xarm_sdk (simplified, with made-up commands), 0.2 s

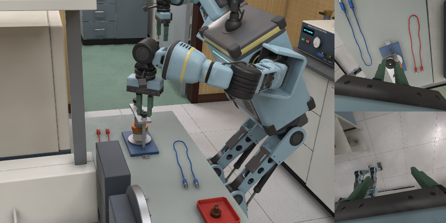R 305 -422 213, 0 0 -100, 0 -100 0, 110. L 586 321 153, 0 -1 -100, 83 -56 1, 23. Base. Camera 901 1500 716, -29 -86 -42, -95 30 4
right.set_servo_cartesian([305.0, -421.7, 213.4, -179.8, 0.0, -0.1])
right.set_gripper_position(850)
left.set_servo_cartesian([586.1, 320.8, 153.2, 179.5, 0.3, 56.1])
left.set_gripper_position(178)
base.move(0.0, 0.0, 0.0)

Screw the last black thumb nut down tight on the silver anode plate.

right.set_servo_cartesian([305.0, -421.1, 215.1, -179.9, -0.1, -0.1])
left.set_servo_cartesian([586.2, 323.7, 153.3, 179.8, -0.4, 26.4])
left.set_gripper_position(105)
base.move(0.0, 0.1, 0.0)
